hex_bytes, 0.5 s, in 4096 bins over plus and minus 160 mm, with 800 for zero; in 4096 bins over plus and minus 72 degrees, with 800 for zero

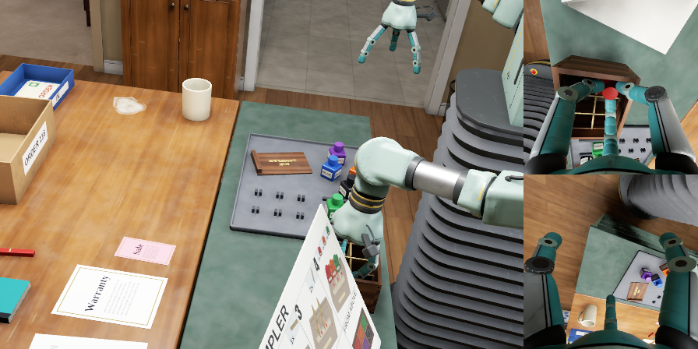R 402 615 1497, 0 100 0, -25 0 -97, 142, tips 0 -82 147, 71 41 147, -71 41 147. L 225 768 831, -11 99 -7, -82 -13 -55, 21, tips 0 17 146, 16 -10 147, -16 -10 147. Base. Camera 1635, 5 56 82, 100 -10 0

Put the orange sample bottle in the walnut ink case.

8008008008008008000008008008008008008008008008006E071C5CA8107F7860D3280082680A81D7EE8047EB7FB804800800800
